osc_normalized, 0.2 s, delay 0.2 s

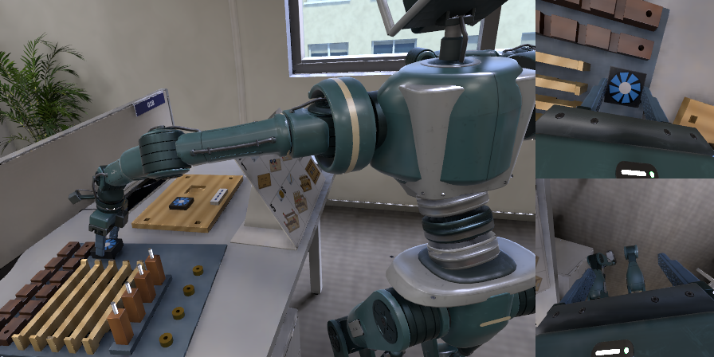R 327 -133 209, 0 0 -100, 0 -100 0, 110. L 328 761 45, 12 32 -94, 93 -36 0, 59. Base. Camera -609 477 605, 89 -16 -43, -22 -97 -9

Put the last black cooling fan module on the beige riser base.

[0.000, 0.000, 0.000, 0.000, 0.000, 0.000, -1.00, 0.227, -0.197, 0.070, 0.007, 0.007, -0.027, 0.11, 0.000, 0.000, 0.000]
